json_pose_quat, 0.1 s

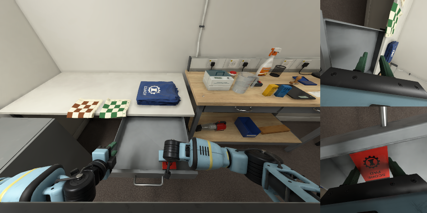R 390 -49 779, 21 0 -98, 0 100 0, 73. L 381 218 930, 85 -2 -53, 53 -3 85, 35. Base. Head 0 42. Camera 139 0 1415, 74 0 -67, 0 -100 0
{"right": {"position": [0.390, -0.049, 0.779], "rotation": [0.106, -0.001, 0.994, -0.001], "gripper": 0.073}, "left": {"position": [0.381, 0.218, 0.930], "rotation": [0.343, 0.630, 0.608, 0.341], "gripper": 0.035}, "base": [0.000, 0.000, 0.000], "head": [0.001, 0.732]}

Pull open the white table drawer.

{"right": {"position": [0.390, -0.049, 0.776], "rotation": [0.106, 0.002, 0.994, -0.001], "gripper": 0.064}, "left": {"rotation": [0.344, 0.630, 0.607, 0.341]}, "head": [-0.001, 0.732]}
